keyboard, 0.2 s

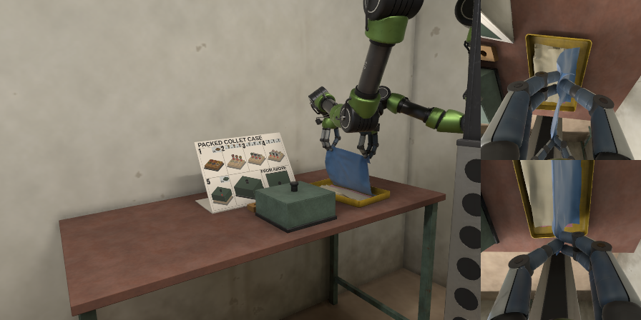R 496 287 1394, -2 100 3, 82 0 57, 0, tips 0 -6 142, 12 6 144, -12 6 144. L 394 279 1554, 0 100 0, 84 0 54, 0, tips 0 7 142, 12 -8 145, -12 -8 145. Base. Camera 474, -1 20 98, 100 4 0

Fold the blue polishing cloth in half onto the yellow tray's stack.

R> a8 f1 s5 L> a8 f1 s6
